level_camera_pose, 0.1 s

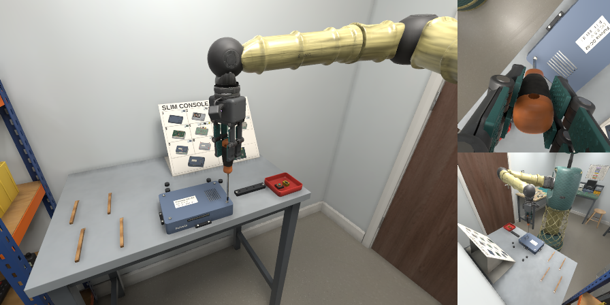R 0 250 522, 2 100 1, -77 1 64, 30. Base. Camera 472, 0 44 90, 100 -1 0
R500563380502600501423501564030 B500500500

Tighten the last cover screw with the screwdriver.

R500562381502600501403501524022
